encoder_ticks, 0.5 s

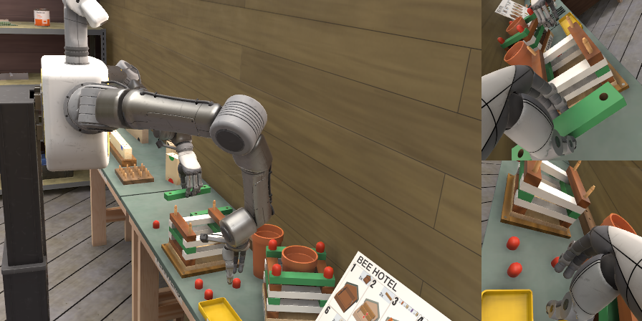R joints 82 67 -131 106 -149 -6 -138, 444 -294 113, 0 0 -100, 42 91 0, 41, tips 14 22 134, 25 79 135, 7 79 135, -11 80 132. L joints 47 74 -83 130 64 -29 -10, 444 214 163, 0 0 -100, -20 98 0, 27, tips 15 -27 134, 25 -70 135, 7 -70 135, -11 -69 131. Torso joints 893. Camera -37 -1546 926, 34 88 -33, 94 -34 7
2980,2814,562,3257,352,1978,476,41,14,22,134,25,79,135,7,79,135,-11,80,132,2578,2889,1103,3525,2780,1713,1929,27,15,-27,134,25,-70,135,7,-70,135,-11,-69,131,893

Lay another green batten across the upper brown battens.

2980,2815,563,3258,352,1978,476,41,14,22,134,25,79,135,7,80,135,-11,80,132,2627,2740,1142,3579,2691,1567,2088,12,16,-49,128,23,-57,131,6,-65,133,-11,-66,130,893
